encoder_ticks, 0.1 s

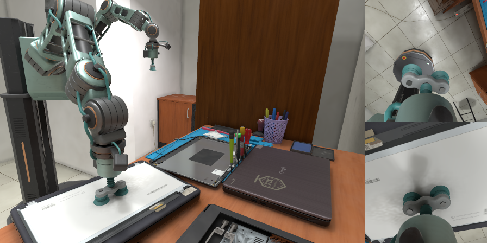R joints 128 50 -47 68 -21 -44 8, 340 -776 35, 0 1 -100, -83 -56 0, 40. L joints 142 -8 51 84 46 -56 7, 504 -40 279, 0 0 -100, 0 -100 0, 40. Torso joints 574. Camera 392 -1233 335, 22 94 -27, 98 -22 2
3500,2622,1515,2825,1809,1546,2137,40,3668,1953,2631,3009,2569,1414,2129,40,574

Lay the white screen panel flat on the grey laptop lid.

3520,2613,1500,2830,1808,1534,2137,40,3668,1953,2632,3009,2569,1415,2129,40,574
